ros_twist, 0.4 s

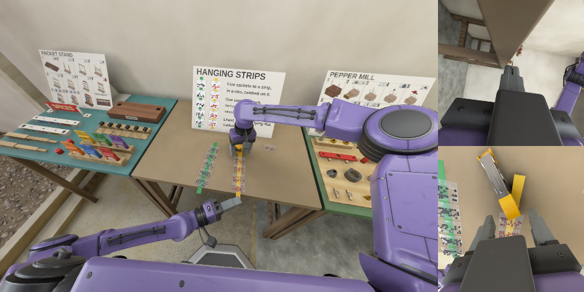R 530 -60 799, -4 -1 -100, 26 -97 0, 62. L 323 -49 762, 44 -90 0, 1 0 100, 2. Base. Camera 127 5 1307, 64 4 -76, 7 -100 0

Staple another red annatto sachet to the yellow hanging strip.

right_twist: {linear: {x: 0.024, y: 0.001, z: 0.006}, angular: {x: 0.00, y: 0.04, z: 0.31}}
right_gripper: {position: 0.062}
left_twist: {linear: {x: 0.000, y: 0.000, z: 0.000}, angular: {x: 0.00, y: 0.00, z: 0.00}}
left_gripper: {position: 0.000}
cmd_vel: {linear: {x: 0.000, y: 0.000}, angular: {z: 0.000}}
